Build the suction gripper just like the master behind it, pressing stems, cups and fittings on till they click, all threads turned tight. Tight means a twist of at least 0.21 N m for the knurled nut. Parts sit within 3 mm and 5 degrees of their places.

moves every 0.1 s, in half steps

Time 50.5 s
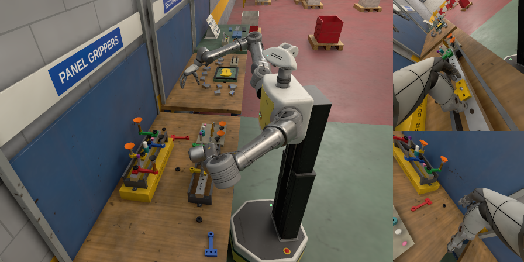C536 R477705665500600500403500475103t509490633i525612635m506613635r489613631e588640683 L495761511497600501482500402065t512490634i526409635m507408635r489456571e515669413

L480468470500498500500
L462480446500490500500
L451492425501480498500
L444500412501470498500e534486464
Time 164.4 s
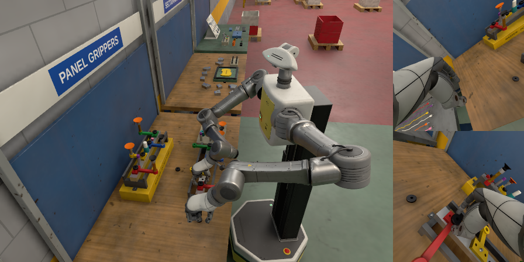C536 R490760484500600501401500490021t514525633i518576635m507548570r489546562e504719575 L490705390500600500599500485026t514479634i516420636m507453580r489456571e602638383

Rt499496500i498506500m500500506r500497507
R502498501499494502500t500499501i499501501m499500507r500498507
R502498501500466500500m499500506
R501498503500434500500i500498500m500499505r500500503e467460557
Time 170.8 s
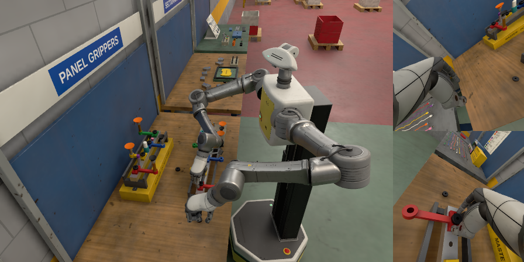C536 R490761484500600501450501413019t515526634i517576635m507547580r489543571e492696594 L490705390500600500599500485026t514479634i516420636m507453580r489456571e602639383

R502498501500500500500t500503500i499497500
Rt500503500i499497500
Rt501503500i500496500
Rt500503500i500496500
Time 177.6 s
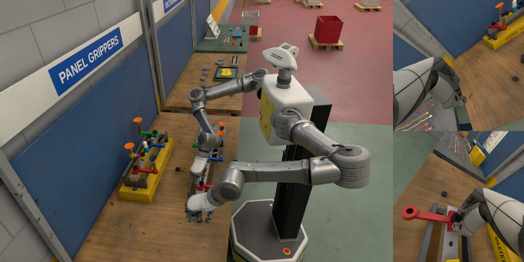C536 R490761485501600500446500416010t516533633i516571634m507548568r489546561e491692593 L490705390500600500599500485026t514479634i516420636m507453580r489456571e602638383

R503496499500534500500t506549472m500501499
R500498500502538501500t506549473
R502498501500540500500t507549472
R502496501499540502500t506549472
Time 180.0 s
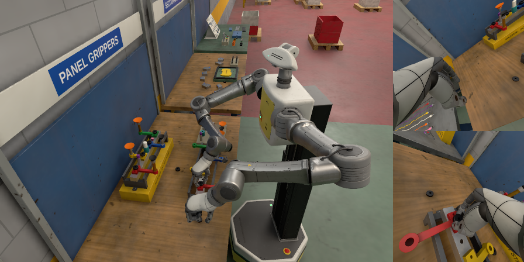C536 R491761484501600499414501450009t516534633i516572634m507549567r489547560e494702585 L490705390500600500599500485026t514479634i516420636m507453580r489456571e602638383

R502498504t500499500i501501500
L502496504
Ri501501500
Rt500500499
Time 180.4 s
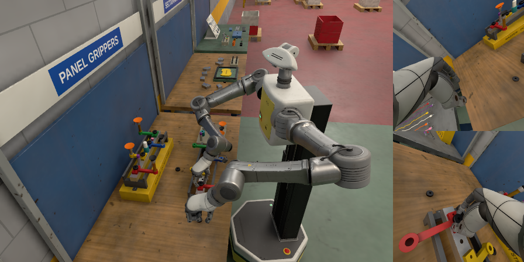C536 R491760484501600499414501450013t516532633i517575635m507549567r489547560e494702585 L490705390500600500599500485026t514479634i516420636m507453580r489456571e602638383

Rt500497500i500503500
Rt498489500i499509500m500499505r500498504
Rt498488500i499511500m500499506r500497507
Rt499492501i500506501m500500506r500497507
Ri500500501m500500506r500499506
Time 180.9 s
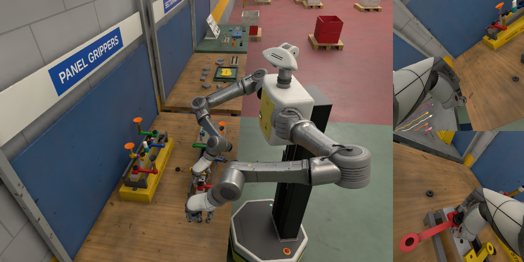C536 R491761484501600500414501450029t514521633i516585635m507548573r489544567e494702585 L490705390500600500599500485026t514479634i516420636m507453580r489456571e602638383

Rt500500501i500497500m500500506r500500504
Rt500501500i500497500m500499505r500500503
Ri500497500
hold
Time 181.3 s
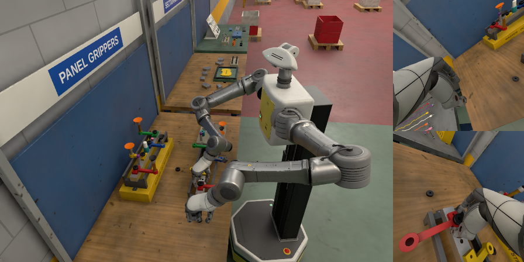C536 R491761484501600500414501450026t514521634i516581636m507547580r489543571e494702585 L490705390500600500599500485026t514479634i516420636m507453580r489456571e602638383

R501490503t500501500i500498500m500500501
R497472505t500504499i500495499m499500500
R494460499502498501500t500501500i500499500m500500501
R494464483502492501500
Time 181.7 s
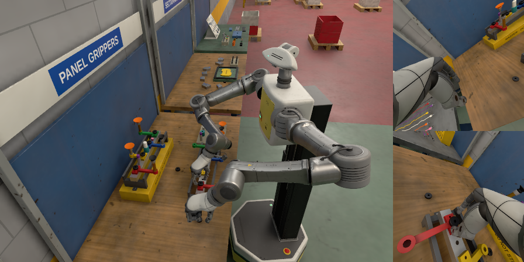C536 R490755483501600500414501449023t514523634i517578635m507547580r489543571e493700585 L490705390500600500599500485026t514479634i516420636m507453580r489456571e602638383

R495478460500482500500
R494498439499468502500e497478461
R492518426499454502500
R490532421499442502500
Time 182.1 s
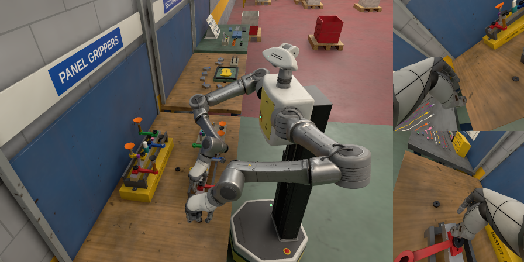C536 R488756470501600501430501428024t514522634i517579636m507547581r489543571e493695577 L490705390500600500599500485026t514479634i516420636m507453580r489456571e602638383

R490540421499434502500
R491546423499434502500
R493548429497440501500
R495546437497452501500
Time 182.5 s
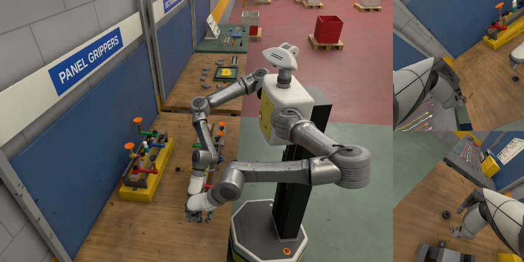C536 R486767454500600502468502405024t514523634i517579636m507547581r489543571e494692565 L490705390500600500599500485026t514479634i516420636m507453580r489456571e602638383

R495542449497466501500e521492431
R495538465497482501500e521502448
R498530480
R501516494497498501500
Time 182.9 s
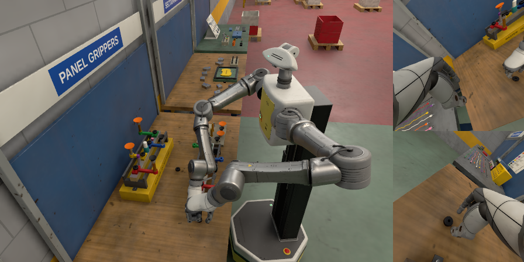C536 R485774446500600501480501402024t514523634i517579636m507547581r489543571e498692554 L490705390500600500599500485026t514479634i516420636m507453580r489456571e602638383

hold
hold
hold
R508518498
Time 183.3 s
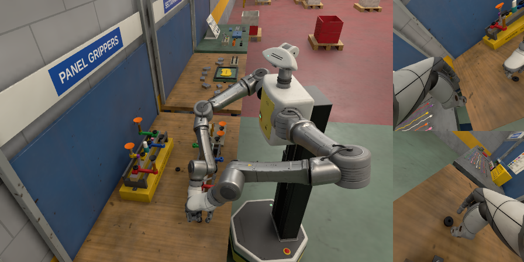C536 R485774446499600500480500402024t514523634i517579636m507547581r489543571e498693554 L490705390500600500599500485026t514479634i516420636m507453580r489456571e602638383

R515540495
R514548496
R506540501
R502524504
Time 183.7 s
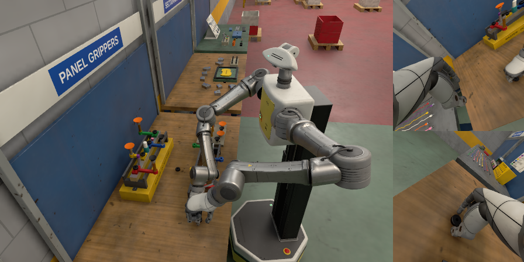C536 R487784445500600501480501402024t514523634i517579636m507547581r489543571e502700552 L490705390500600500599500485026t514479634i516420636m507453580r489456571e602638383

R501506503498500499500
hold
Rt500501500i500498500
Rt501504500i500494500
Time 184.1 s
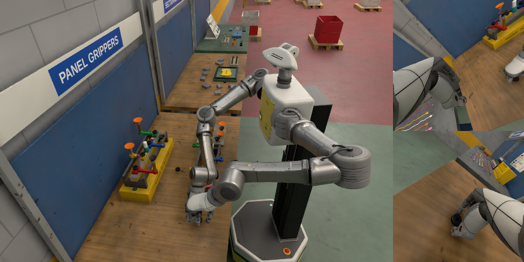C536 R487784445500600500480500402023t514523634i517578636m507547581r489543571e502700552 L490705390500600500599500485026t514479634i516420636m507453580r489456571e602638383

hold
Rt501504500i500494499
Rt501504500i500494499
Ri500495500
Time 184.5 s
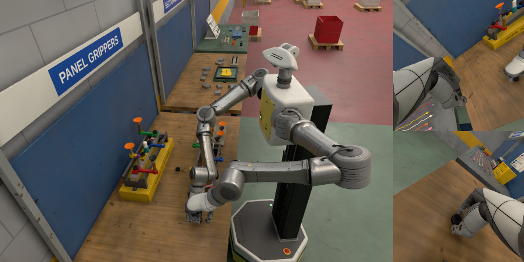C536 R487784445500600500480500402015t515528634i517571635m507547581r489543571e502700552 L490705390500600500599500485026t514479634i516420636m507453580r489456571e602638383

Rt501503500
Ri500498499m500500499
Rt501510498i501492497m500500497r500500498
Rt501516496i502486495m500500496r500500497
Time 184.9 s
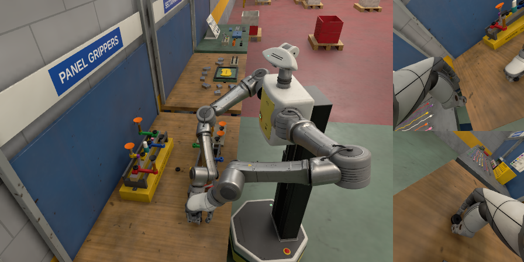C536 R487784445500600500480500402013t515529634i517570635m507547579r489543570e502700552 L490705390500600500599500485026t514479634i516420636m507453580r489456571e602638383

Rt501516495i502485495r500500497
Rt501517496i502484496m500500497r500500497
Rt501516496m500500497r500500497
Rt501516496m500500497r500500497
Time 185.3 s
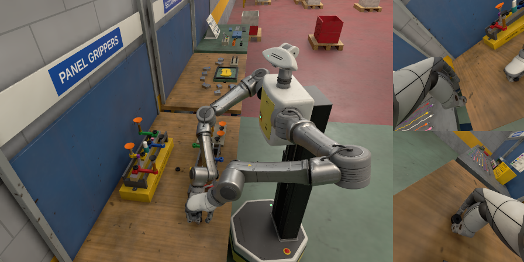C536 R487784445500600500480500402012t515530634i516569635m507547575r489544566e502700552 L490705390500600500599500485026t514479634i516420636m507453580r489456571e602638383

R502498504t501516496m500500497r500501497
R502496504t501516496m500500497r500501497
R501480505t501516496m500500497r500501497
R499460509500498500500t501516496m500500497r500501497
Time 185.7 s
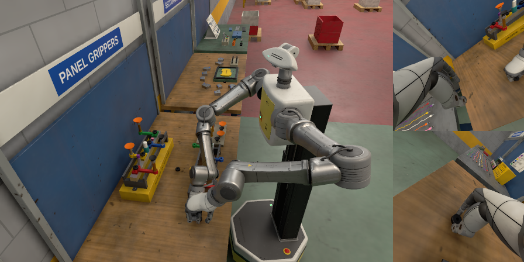C536 R487782446500600500480500402012t515530634i516569635m507547571r489545562e502700552 L490705390500600500599500485026t514479634i516420636m507453580r489456571e602638383

R496436519500490500500t501516496i503484495m500500497e473442515
R492420530500482500500t501516496m500501497r500501499e466420519
R487412539500476500500t501516496r500501499e464406526
R488412541500474500500t501516496e470406524
